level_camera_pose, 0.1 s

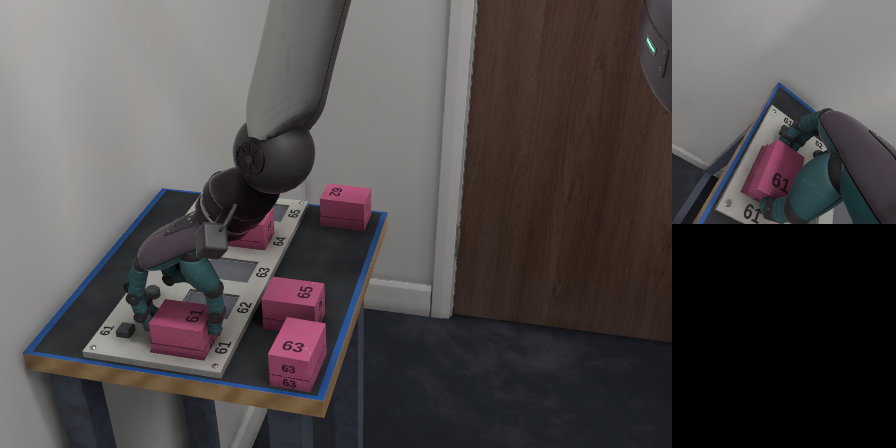R -177 540 671, 0 100 0, -97 0 23, 56, tips 15 8 124, 23 79 125, 7 79 125, -9 40 58, -21 40 53. Base. Camera 572, -1 53 85, 100 1 0
R456635418500600500403500523056t500500500i500500500m500500500r500500500l500500500 B500500500

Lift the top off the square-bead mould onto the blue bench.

R456634417500600500403500523041t500511499i499494500m500494499r500501498l500500499
